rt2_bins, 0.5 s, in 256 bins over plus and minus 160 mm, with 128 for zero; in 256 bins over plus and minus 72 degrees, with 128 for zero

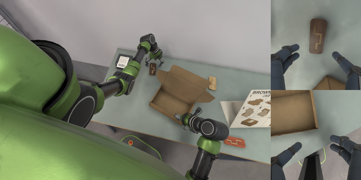R 370 -120 147, 21 -8 -97, -9 -99 6, 66, tips 0 -42 141, 12 41 142, -12 41 143. L 691 248 87, -1 2 -100, 43 -90 -2, 79, tips 0 49 146, 12 -47 147, -12 -48 147. Base. Camera 87 35 856, 39 25 -89, 53 -85 0

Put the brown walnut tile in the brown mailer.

0 128 128 128 128 128 128 122 128 128 128 128 128 128 128 128 128 128 128 82 128 128 128 94 128 128 128 128 128 128 128 128 128 128 128 128
